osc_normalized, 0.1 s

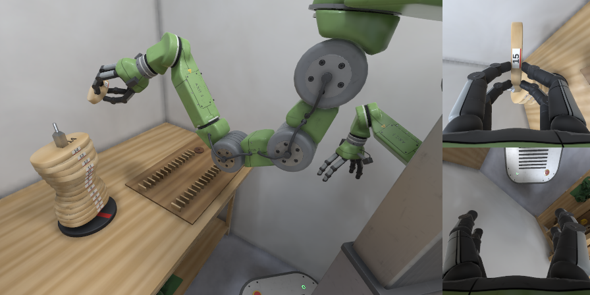R 261 -141 147, 0 0 -100, 0 100 0, 126, tips 18 -74 147, 18 74 147, -18 74 147, -18 -74 147. L 394 693 425, 25 83 -50, 25 -55 -80, 11, tips 19 13 146, 18 -14 146, -18 -14 146, -18 14 145. Base. Camera -273 480 637, 82 -20 -53, -19 -98 8

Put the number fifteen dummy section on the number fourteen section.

[-0.001, 0.002, 0.001, 0.000, 0.000, 0.000, -1.00, 0.000, 0.000, 0.000, 0.000, 0.000, 0.000, 0.000, 0.000, 0.000, 0.000, 0.000, 0.000, -0.113, 0.115, 0.001, 0.124, 0.030, -0.079, 1.00, 0.000, 0.000, 0.000, 0.000, 0.000, 0.000, 0.000, 0.000, 0.000, 0.000, 0.000, 0.000, 0.000, 0.000, 0.000]
